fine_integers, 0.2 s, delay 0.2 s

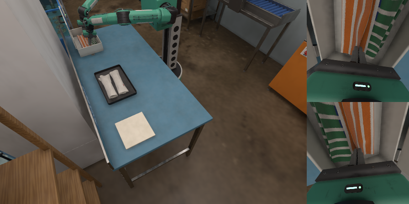R 742 -284 58, 29 0 -96, 96 1 29, 2. L 741 -75 59, 29 -1 -96, -96 0 -29, 2. Base. Camera 865 1416 967, -28 -53 -80, -88 48 -1
74230,-28374,5782,20544,20636,3042,207,74103,-7541,5912,-20650,20710,-3108,246,0,0,0

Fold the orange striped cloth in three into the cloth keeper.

73997,-28314,5705,20605,20697,3020,0,73943,-7542,5926,-20649,20716,-3105,572,1,-3,-3
